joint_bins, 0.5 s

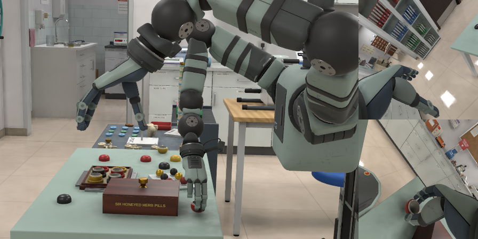R joints 124 17 32 129 -2 -3 -91, 316 -16 32, -1 -1 -100, -14 99 -1, 36, tips 13 14 105, 20 65 106, 5 61 106, -9 34 55. L joints 167 61 41 103 74 -15 -54, 468 378 308, 0 0 -100, -100 0 0, 81, tips 13 10 103, 18 -89 104, 3 -89 105, -11 -90 102. Torso joints 676. Base. Camera 329 1215 482, 3 -98 -19, -100 -4 3

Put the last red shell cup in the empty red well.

175 168 112 127 141 100 161 61 128 128 127 128 124 128 128 128 127 128 128 128 127 127 128 127 128 127 127 255 128 128 128 128 128 128 128 128 128 128 128 128 127 128 128 128
